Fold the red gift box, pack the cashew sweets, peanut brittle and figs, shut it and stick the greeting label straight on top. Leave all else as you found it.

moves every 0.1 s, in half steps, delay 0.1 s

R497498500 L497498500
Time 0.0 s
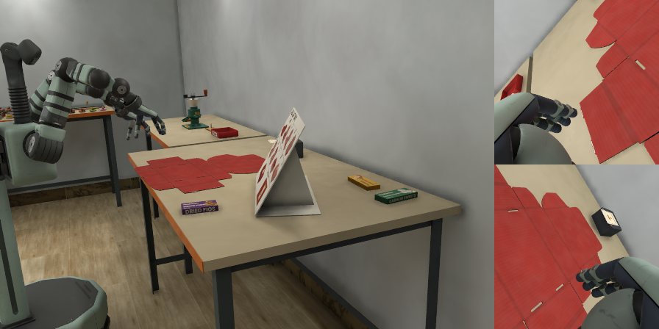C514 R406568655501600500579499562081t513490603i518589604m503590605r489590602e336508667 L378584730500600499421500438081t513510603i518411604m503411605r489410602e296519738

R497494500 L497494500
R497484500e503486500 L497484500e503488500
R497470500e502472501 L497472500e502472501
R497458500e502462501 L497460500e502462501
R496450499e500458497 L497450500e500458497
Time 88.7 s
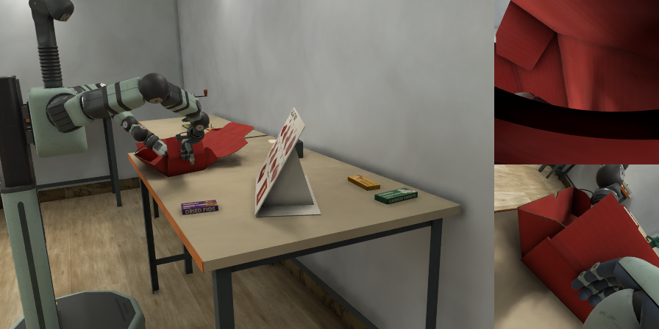C514 R439599673496599509453490588060t513503605i517576605m503575606r489576602e428523590 L417612722568569524460508591000t512454598i520459605m504464602r490457602e329537767

hold
Lt496510503i502497501
R501478496500496500500t500497499i500503500m500506499r500504500 L498490499t496511503i502496502m499494503r500499500
R507436488500490500500t500493500i500507500m500511499r500507500 L498470499t496517504i503490503m499490503r499493500
R508406486497488498500t500490499i500510500m500515498r500507500 L498452499t496524504i502484503m499484503r500489500
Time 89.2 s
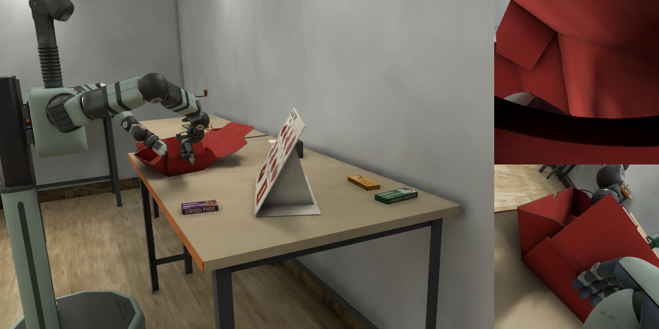C514 R439597673495599509452490587062t513502605i517577605m504576606r489577602e428522590 L417611722568569524460508591000t512455598i521459605m504464602r490458602e329537767

R500404493492492494500t500490499m500516498r500507500 L498446499t495525504i501484502m498479504r500487500
R492414511488498493500t500493499i500505500m500513499 L501446498498500506500t498516502i499493500m500488501r500492500
R482426531488500493500i500503499r500505500e485456541 L502450501491498518500i499491500m501491500r500492500
R473442550488500493500r500504500e487464555 L502452504487496528500t502502501i499494500e506456492
R465460564486500492500m501500500e486470569 L504452505486494532500t502500501i498496498r500497500e511456488
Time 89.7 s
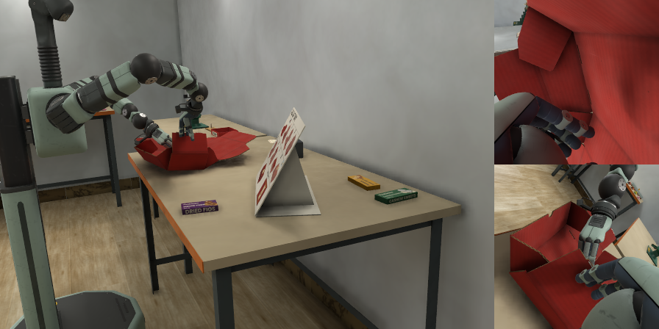C514 R438574674499600501447499585081t513490603i517587605m503597604r489587602e423507593 L417598722563574523459508591023t509481603i521446608m503444605r490444602e326528766

R468480556489500492500m501498500 L501454508486494532500i499496498m500499500
R481492529m500496501 L499456514486494532500t501499501i499497498
Rm500496501 L500456517485494534500i499498498
Rm499496501 L500460520485494534500t501499500i499500499
Rm499497500 L498464526486496532500
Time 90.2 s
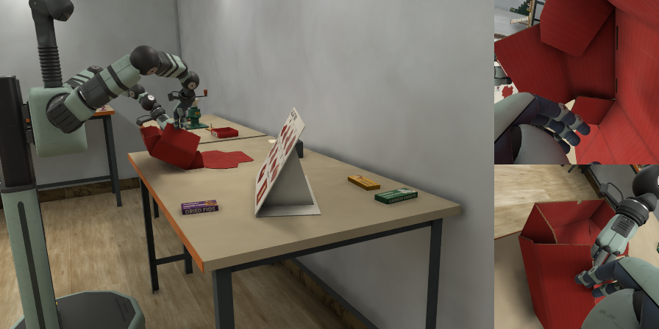C514 R433568685504600494447508584081t513489603i517586605m504593605r489590602e420502604 L417587726537592514452506588027t511481604i519441606m503441605r490441602e328516763

Rm499498500 L496472532486496532500i499500500
L494478538486496532500t501500501
Rm500499500 L493484540486496532500
L493490532490496527500
L497496515495498514500
